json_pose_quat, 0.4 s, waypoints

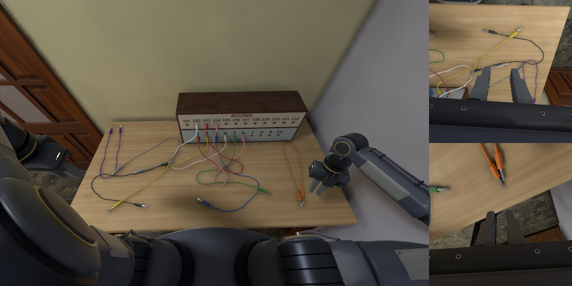R 308 -384 144, -22 9 -97, -39 -92 0, 16. L 258 374 373, 13 -1 -99, 4 100 -1, 29. Base. Head 0 52. Camera 46 -1 773, 61 0 -79, 0 -100 0
{"right": {"position": [0.308, -0.384, 0.144], "rotation": [0.024, -0.973, 0.195, 0.117], "gripper": 0.016}, "left": {"position": [0.258, 0.374, 0.373], "rotation": [0.067, 0.020, 0.998, -0.006], "gripper": 0.029}, "base": [0.000, 0.000, 0.000], "head": [0.001, 0.909]}

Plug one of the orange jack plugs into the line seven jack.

{"right": {"position": [0.319, -0.385, 0.110], "rotation": [0.002, -0.992, 0.003, 0.126]}, "left": {"position": [0.240, 0.390, 0.383], "rotation": [0.054, 0.020, 0.998, -0.004]}}
